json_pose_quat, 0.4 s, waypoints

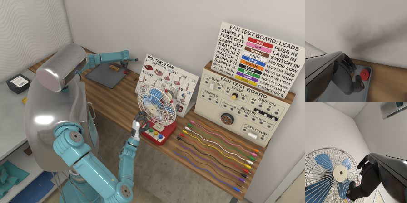R 436 -39 266, 86 51 1, -18 29 94, 30, tips 16 16 107, 16 78 108, 6 44 74. L 405 691 48, 0 -1 -100, 12 -99 1, 11, tips 18 -28 106, 18 -65 108, 6 -43 74. Base. Camera 236 -894 1281, 18 68 -71, 97 -23 2
{"right": {"position": [0.436, -0.039, 0.266], "rotation": [0.455, 0.239, 0.663, 0.545], "gripper": 0.030, "thumb": [0.016, 0.016, 0.107], "index": [0.016, 0.078, 0.108], "middle": [0.006, 0.044, 0.074]}, "left": {"position": [0.405, 0.691, 0.048], "rotation": [0.003, 0.998, 0.060, -0.001], "gripper": 0.011, "thumb": [0.018, -0.028, 0.106], "index": [0.018, -0.065, 0.108], "middle": [0.006, -0.043, 0.074]}, "base": [0.000, 0.000, 0.000]}

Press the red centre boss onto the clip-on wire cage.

{"left": {"position": [0.409, 0.699, 0.009], "rotation": [-0.002, 0.998, 0.064, 0.000], "thumb": [0.017, -0.028, 0.106]}}
